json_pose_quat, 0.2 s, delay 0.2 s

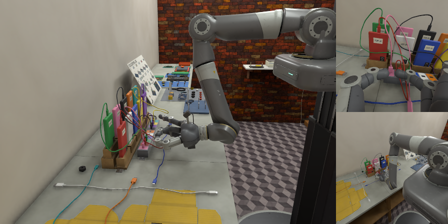R 628 2 883, 98 -12 -14, -11 -99 8, 13, tips 0 -19 158, 30 125 157, 0 17 160, -30 119 162. Base. Camera 583 951 1338, 0 -94 -34, -100 1 -1
{"arm": {"position": [0.628, 0.002, 0.883], "rotation": [0.067, 0.754, -0.013, 0.654], "gripper": 0.013, "thumb": [0.000, -0.019, 0.158], "index": [0.030, 0.125, 0.157], "middle": [0.000, 0.017, 0.160], "ring": [-0.030, 0.119, 0.162]}, "base": [0.000, 0.000, 0.000]}

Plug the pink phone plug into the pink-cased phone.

{"arm": {"position": [0.580, 0.003, 0.884], "rotation": [0.110, 0.875, -0.014, 0.471], "gripper": 0.012, "ring": [-0.030, 0.122, 0.159]}}
